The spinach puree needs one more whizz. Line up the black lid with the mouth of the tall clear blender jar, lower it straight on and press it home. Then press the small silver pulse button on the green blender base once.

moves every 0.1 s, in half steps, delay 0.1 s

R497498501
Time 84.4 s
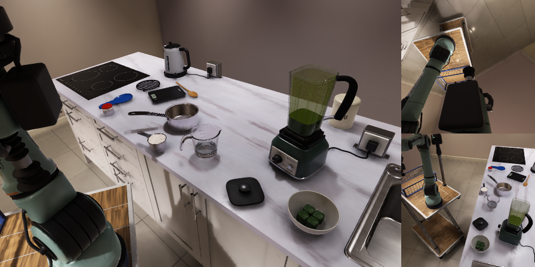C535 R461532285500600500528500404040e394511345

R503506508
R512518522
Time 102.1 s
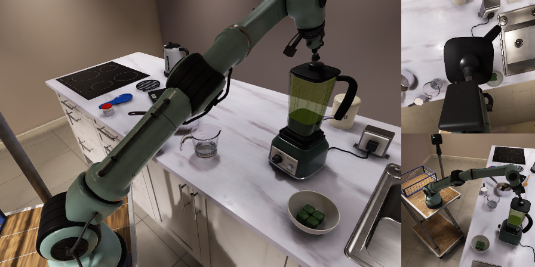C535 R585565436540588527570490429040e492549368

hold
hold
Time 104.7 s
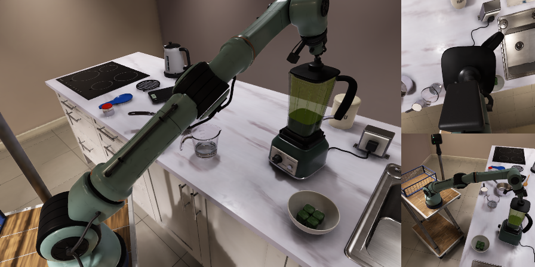C535 R588570439541587527570490429040e495555372

R477468484504502496500
R463458470508506497500
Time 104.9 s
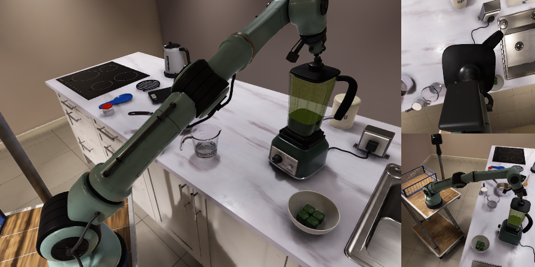C535 R587568438541587528570490429040e494553370

R444466452513512500500
R426480438517518502500
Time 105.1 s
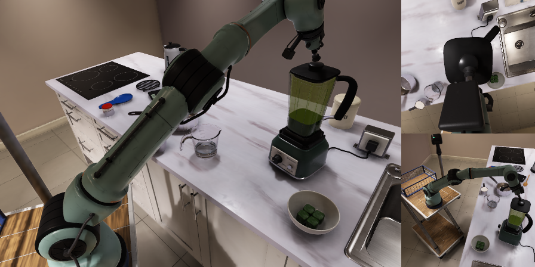C535 R581563433543585530566493425040e488540357

R415488428520520505500e417404398
R413494429520522505500e408418416
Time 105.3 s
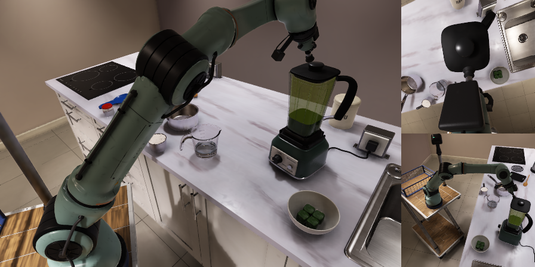C535 R574562427544584532561498421040e484534351

R414510430520522505500
R419530434520522505500
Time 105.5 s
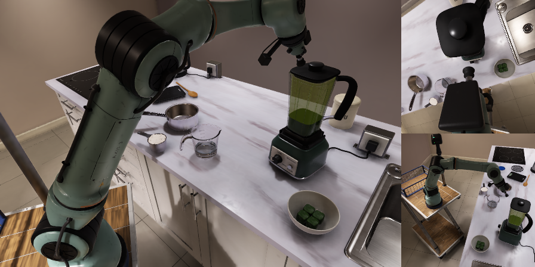C535 R565562419546582535554505416040e473524341

R441562448520522505500
R463586463520522505500
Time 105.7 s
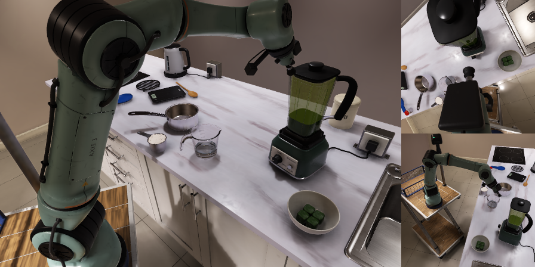C535 R557566412548580537546513412040e461517336

R485602481521522508500
R500606496521522506500
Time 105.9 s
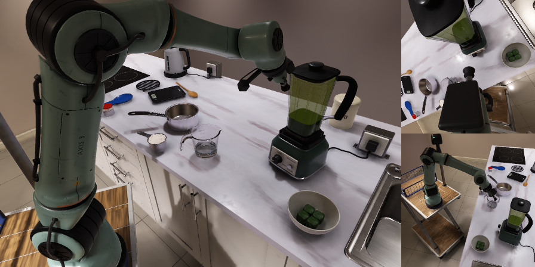C535 R554577409549578539538521410040e456515335

R508610502520524505500
R510606503519522503500
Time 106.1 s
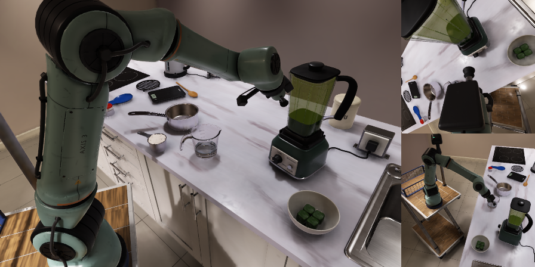C535 R555590408551576541530530409040e457515337

R507596504519520503500
R505582503516518504500
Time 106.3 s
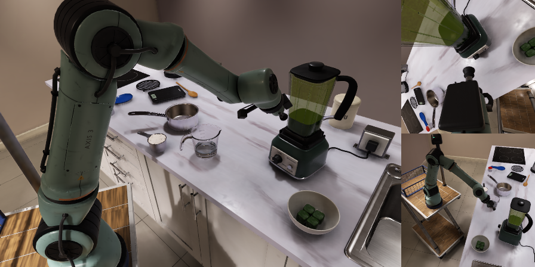C535 R556602409553574542522536409040e459517344

R506578501516518504500
R509590500518520505500
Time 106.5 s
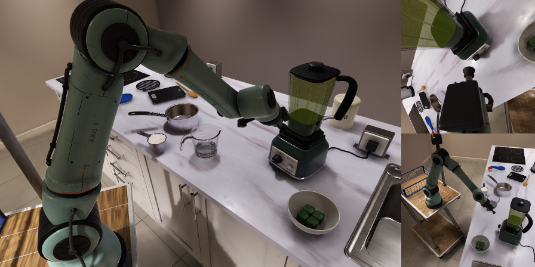C535 R557611409555572543515542411040e460519353

R512600499519522503500
R512604499519522503500
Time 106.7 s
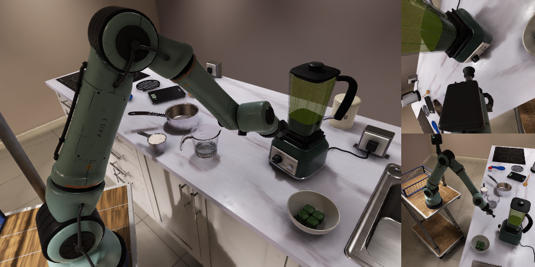C535 R558622410557570544507549413040e462523362

R511604501519522503500
R511600501518522505500e542566568
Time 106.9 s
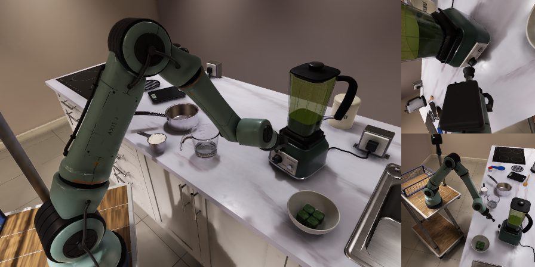C535 R560634410560567544499555417040e466529372

R508588502516518504500
R504564500511510501500
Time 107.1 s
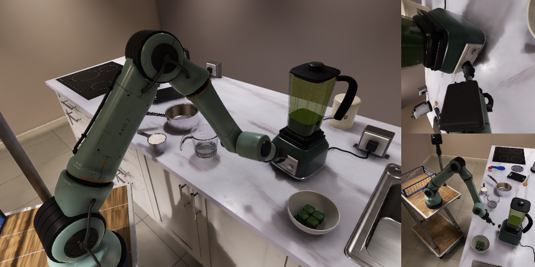C535 R561645410562565544492561421040e471536379

R503540499
R500522500
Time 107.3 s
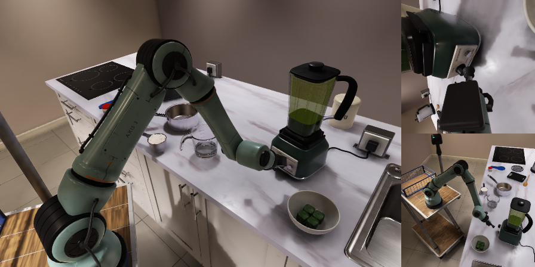C535 R562651410563564544489563423040e475542383

R500510500
R498502499
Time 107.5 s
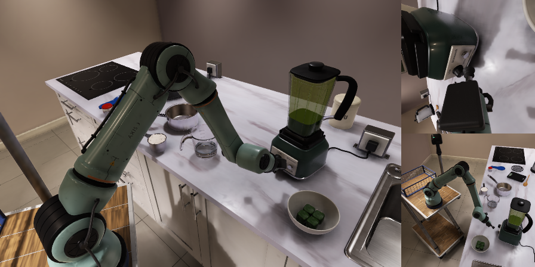C535 R562653410563564544489563423040e476544384

hold
hold
R500500500
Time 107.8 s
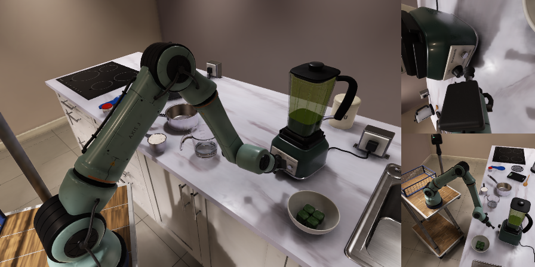C535 R562653410563564544489563423040e477544384

R509510504
R519522512
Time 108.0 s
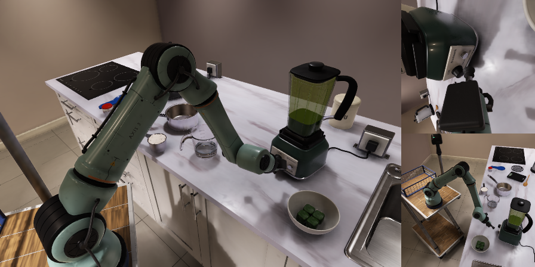C535 R563655411563564544489563423040e478546385

R527530518
R529530519
